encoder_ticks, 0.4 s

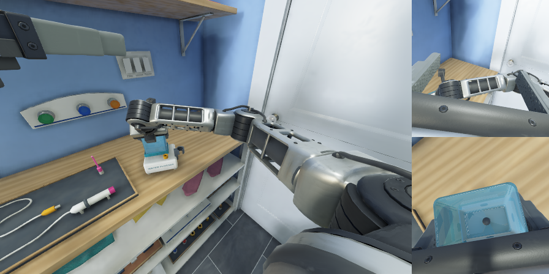R joints 80 28 -77 88 -139 89 77, 611 -158 115, 61 -23 -76, -36 -93 -1, 85. L joints 73 16 -31 129 -123 73 26, 366 -47 430, 48 -87 -7, -87 -47 -13, 110. Torso joints 375. Camera 108 -52 419, 68 -49 -54, -59 -81 0
2957,2364,1172,3045,467,3056,2924,85,2884,2231,1701,3516,648,2879,2339,110,375

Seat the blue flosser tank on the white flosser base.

2954,2367,1169,3049,468,3054,2929,71,2887,2229,1702,3511,650,2880,2338,110,374
